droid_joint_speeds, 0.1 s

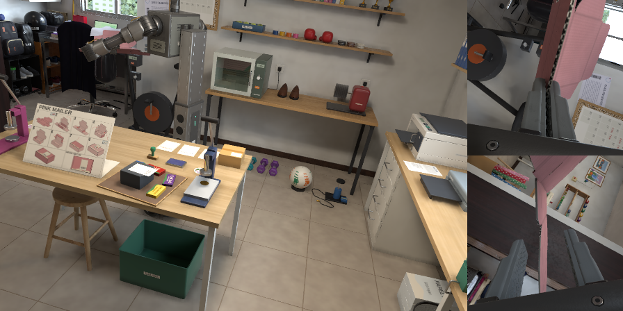R joints 74 70 -115 92 24 32 -55, 574 -355 369, 56 81 -16, -46 47 75, 40. L joints 53 34 -73 115 -11 -38 -22, 585 17 387, 67 -67 -32, 23 -22 95, 2. Torso joints 908. Base. Camera -1443 2109 914, 36 -83 -42, -88 -45 13

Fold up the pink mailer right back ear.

[0.00, 0.01, 0.00, 0.02, 0.00, 0.00, -0.01, 0.63, 0.00, 0.00, 0.00, 0.02, 0.00, -0.02, 0.00, 1.00, 0.000, 0.246, 0.000, 0.01]
